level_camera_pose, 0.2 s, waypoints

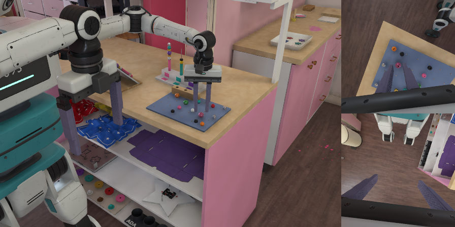R -174 430 613, 0 100 0, 55 0 84, 128. L 108 615 1038, 0 100 0, -100 0 9, 30. Base. Camera 665, -1 52 85, 100 1 0
R456607403500600500555500584128 L527654510500600500400500509030 B500500500

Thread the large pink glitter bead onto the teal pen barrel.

R456607404 L527657510500600500400500510030
